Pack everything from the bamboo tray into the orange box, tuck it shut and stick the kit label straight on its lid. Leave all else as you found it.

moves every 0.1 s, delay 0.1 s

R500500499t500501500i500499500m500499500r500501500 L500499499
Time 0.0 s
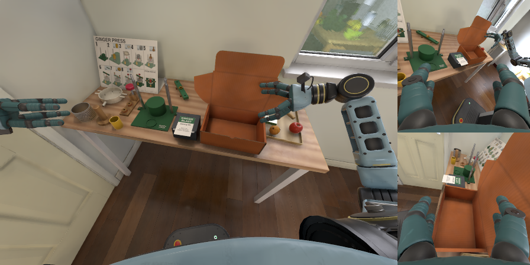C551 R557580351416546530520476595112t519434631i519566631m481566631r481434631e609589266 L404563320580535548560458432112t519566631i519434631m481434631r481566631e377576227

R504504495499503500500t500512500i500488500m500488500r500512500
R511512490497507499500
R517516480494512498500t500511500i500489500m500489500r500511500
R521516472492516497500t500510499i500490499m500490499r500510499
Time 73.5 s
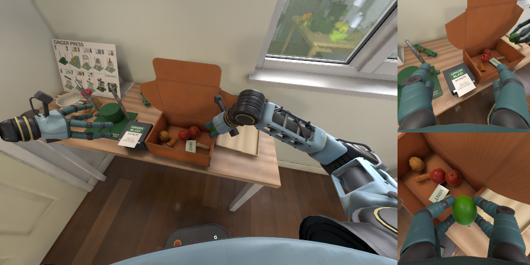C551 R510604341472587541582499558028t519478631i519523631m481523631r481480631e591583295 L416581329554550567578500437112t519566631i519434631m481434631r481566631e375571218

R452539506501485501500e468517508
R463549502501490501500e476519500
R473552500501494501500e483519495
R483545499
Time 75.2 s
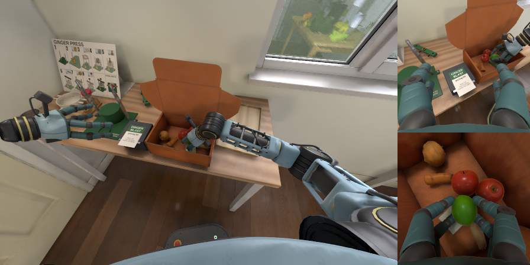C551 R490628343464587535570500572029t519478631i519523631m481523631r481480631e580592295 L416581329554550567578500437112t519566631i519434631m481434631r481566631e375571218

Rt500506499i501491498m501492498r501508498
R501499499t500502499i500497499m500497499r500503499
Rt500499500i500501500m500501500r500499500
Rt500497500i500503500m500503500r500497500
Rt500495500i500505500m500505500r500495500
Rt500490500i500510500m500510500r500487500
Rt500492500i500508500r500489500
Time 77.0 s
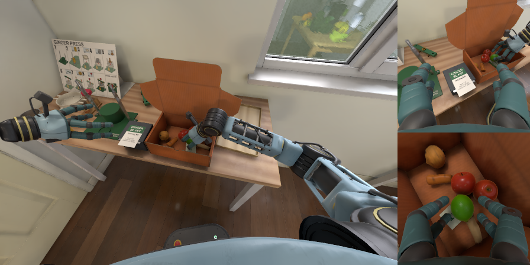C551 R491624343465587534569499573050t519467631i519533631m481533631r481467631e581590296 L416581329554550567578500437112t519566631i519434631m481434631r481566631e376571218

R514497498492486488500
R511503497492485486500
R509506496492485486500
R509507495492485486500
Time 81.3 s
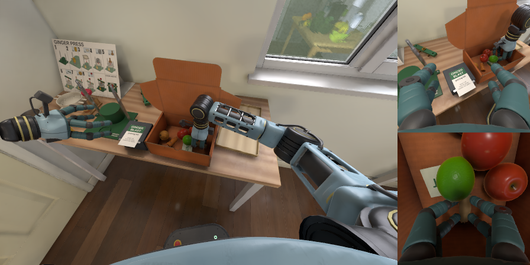C551 R499632342497600501528500596018t519484631i519518631m481515631r481486630e569582305 L416581329554550567578500437094t519554631i519445631m481445631r481555631e375571218

R500449491507505515500t500485500i500515500m500516500r500483501 Lt500499500i500501500m500501500r500499500
R502445488509505519500t500475500i500525500m500527500r500473501 Lt500493501i500512501m500512501r500488501
R504447487509505520500t500478500i500521500r500476501 Lt500496500i500504500m500503500r500496500
R508451488509506521500m500516500e538494485 Lt500497499i500503499r500497499
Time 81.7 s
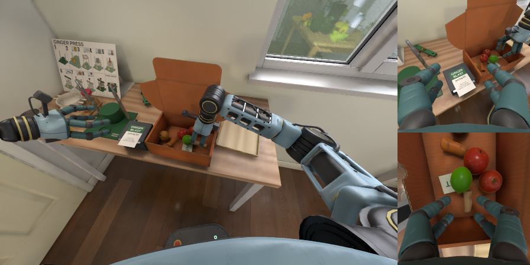C551 R499616339480597511533497594053t519465631i519535631m481533631r481468631e577581304 L416581329555550567578500437078t519547632i519453632m481453632r481547632e376571218

R512453488509506521500r500492500 Lt500501499i500500499m500500499r500500499
R521452490509506521500 Lt500489499i500518498m500519498r500482498
R530450491509505521500 Lt500499500i500501500m500502499r500499500
R540450495509505519500
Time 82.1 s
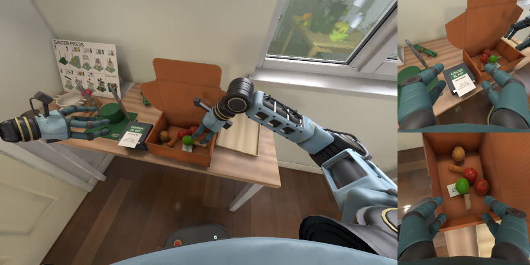C551 R504598335455586524542496591071t519456631i519544631m481543631r481456631e595579295 L416581329555550567578500437060t519539631i519463631m481464631r481537631e376571218

R547453498508505517500 Lm500492500
R553457503507504515500 Lt500502500r500504500
R556462507506504514500
R559470513506503514500
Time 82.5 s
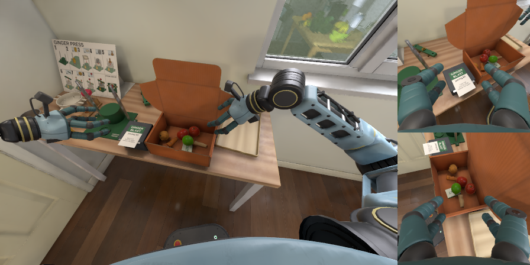C551 R518584336443575533547496588071t519456631i519544631m481544631r481456631e609573284 L416581329555550567578500437072t519544631i519456631m481456631r481544631e375571218

R559479519507503515500
R553496528508504516500e524425450
R547511535509505516500e510443469
R541518532508506514500
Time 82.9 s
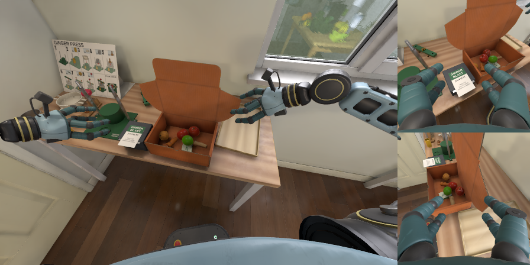C551 R536578343432561540550499587071t519456631i519544631m481544631r481456631e623551264 L416581329555550567578500437072t519544631i519456631m481456631r481544631e375571218

R537518523506505510500
R526511511504504506500
hold
hold
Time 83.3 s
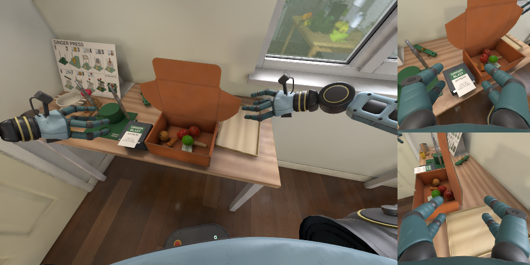C551 R547584351427550547554500584071t519456631i519544631m481544631r481456631e623542259 L416581329554550567578500437072t519544631i519456631m481456631r481544631e375571218

hold
hold
hold
hold
hold
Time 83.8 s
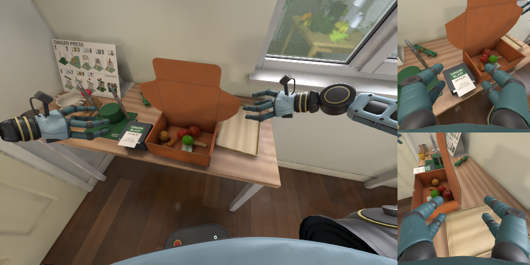C551 R548584351427550547555500584071t519456631i519544631m481544631r481456631e624542259 L416581329554550567578500437072t519544631i519456631m481456631r481544631e375571218

R499499499
R499499499
hold
hold
B500501499
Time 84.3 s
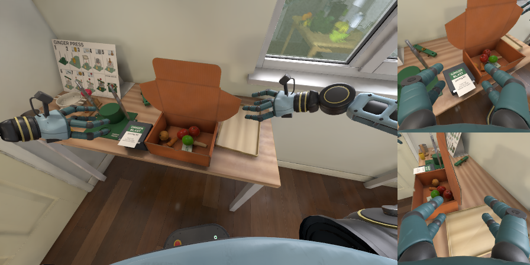C551 R547584351427550547554500584071t519456631i519544631m481544631r481456631e624542259 L416581329554550567578500437072t519544631i519456631m481456631r481544631e375571218

B498507493
B494518482
B490531468
B487543456
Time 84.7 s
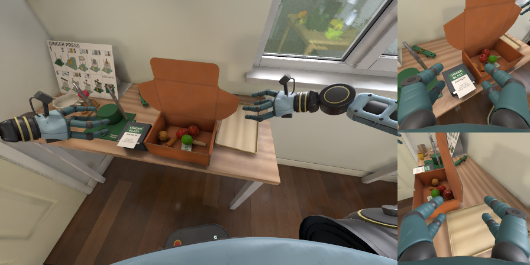C551 R547584351427550547554500584071t519456631i519544631m481544631r481456631e622542258 L415581328554551567578501437072t519544631i519456631m481456631r481544631e373571217

B485552447
L497501498500500499500 B483558441
B483561438
B483561438
